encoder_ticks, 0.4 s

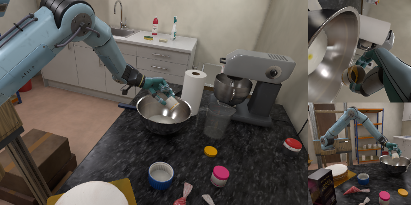R joints -51 48 22 95 -114 61 61, 663 515 170, 81 -38 -45, 43 90 -1, 45, tips 15 15 124, 24 75 125, 7 76 125, -10 43 56, -22 42 51. Torso joints 693. Camera 728 -265 617, -14 85 -51, 98 21 8
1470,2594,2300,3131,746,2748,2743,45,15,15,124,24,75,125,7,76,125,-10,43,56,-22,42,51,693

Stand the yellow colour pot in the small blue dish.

1574,2544,2377,3124,876,2565,2713,30,16,34,121,23,66,124,6,66,123,-11,42,56,-21,41,52,693
